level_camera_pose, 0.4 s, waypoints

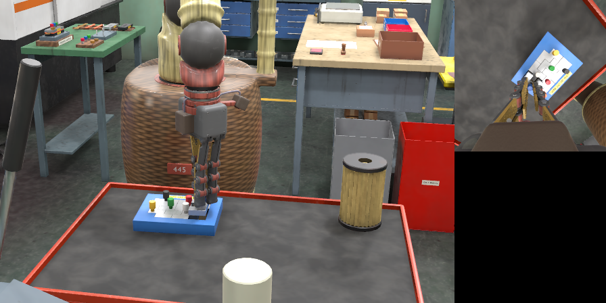R -42 495 1085, 0 100 -1, -55 1 83, 11. Camera 559, 0 35 94, 100 -1 0
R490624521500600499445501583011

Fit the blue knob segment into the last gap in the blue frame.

R490626521500600499445501583000
